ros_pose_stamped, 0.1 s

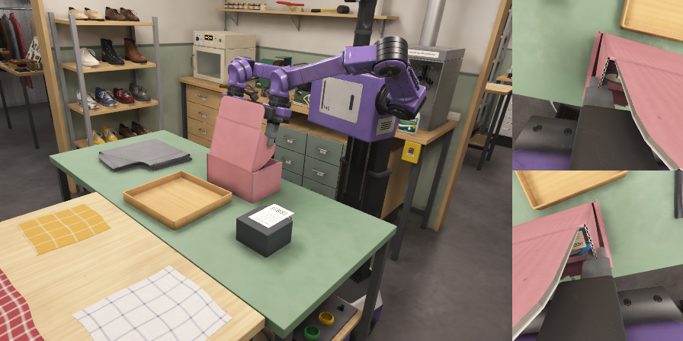R 527 -178 202, 26 5 -96, 12 -99 -2, 2. L 488 24 203, 25 5 -97, 26 -97 1, 2. Base. Camera 1215 920 607, -55 -73 -41, -81 59 5
right_pose: {position: {x: 0.5266, y: -0.1779, z: 0.2019}, orientation: {x: -0.989, y: -0.058, z: -0.132, w: 0.017}}
right_gripper: {position: 0.0021}
left_pose: {position: {x: 0.4879, y: 0.0238, z: 0.2035}, orientation: {x: -0.983, y: -0.130, z: -0.130, w: 0.010}}
left_gripper: {position: 0.0020}
base: {forward: 0.0000, left: 0.0000, turn_left: 0.000}

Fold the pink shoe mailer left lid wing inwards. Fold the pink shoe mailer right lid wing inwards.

right_pose: {position: {x: 0.5089, y: -0.1800, z: 0.1829}, orientation: {x: -0.971, y: -0.061, z: -0.231, w: 0.029}}
right_gripper: {position: 0.0000}
left_pose: {position: {x: 0.4707, y: 0.0204, z: 0.1825}, orientation: {x: -0.964, y: -0.128, z: -0.232, w: 0.019}}
left_gripper: {position: 0.0000}
base: {forward: 0.0001, left: 0.0000, turn_left: 0.000}
